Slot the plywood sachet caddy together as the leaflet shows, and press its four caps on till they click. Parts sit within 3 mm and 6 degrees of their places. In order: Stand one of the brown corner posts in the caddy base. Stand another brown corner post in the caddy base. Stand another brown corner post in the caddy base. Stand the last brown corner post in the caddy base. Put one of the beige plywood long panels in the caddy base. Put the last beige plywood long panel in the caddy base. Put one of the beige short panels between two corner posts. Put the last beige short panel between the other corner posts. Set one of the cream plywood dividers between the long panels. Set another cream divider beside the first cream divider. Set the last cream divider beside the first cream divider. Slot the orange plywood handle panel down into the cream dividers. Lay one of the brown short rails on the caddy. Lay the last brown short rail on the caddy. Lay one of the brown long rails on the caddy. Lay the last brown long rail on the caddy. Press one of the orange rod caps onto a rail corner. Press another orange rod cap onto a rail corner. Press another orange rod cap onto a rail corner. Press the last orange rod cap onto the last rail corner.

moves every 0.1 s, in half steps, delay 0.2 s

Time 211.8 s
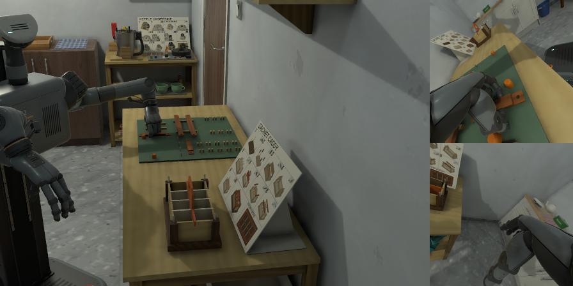C524 R404649498500600500588500452096t517487622i529606623m506607625r482607621e311657508 L427716761500600500462500593010t517474607i525437608m506456574r487460566e348667739

L506464494m500500497r500500497
L515446482i499508497m500500497r500500497
L531438458m500500497r500500497
L550440426e512488508
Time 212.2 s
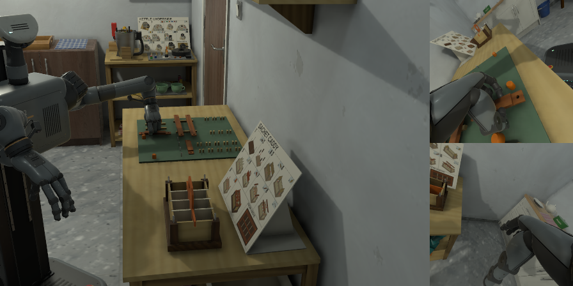C524 R405649498500600500588500452096t517487622i529606623m506607625r482607621e311657508 L428711761500600500462500593009t517472607i525437609m506456570r487460562e348665740

L563446405m500500497r500500497e520492509
L567454394e529500508
L565462387t502494498m500500497r500499498e535502508
L562466384e540502507
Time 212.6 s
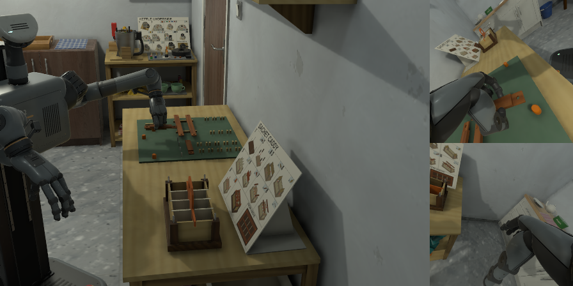C524 R405649498500600500588500452096t517487622i529606623m506607625r482607621e311657508 L439699744500600501462499593009t516472607i525437609m506456567r487460559e352664742

L559470380e546500507
L555472377m500499498r500499499e554496507
L554474377499498497500e557494506
L550476375e564490504
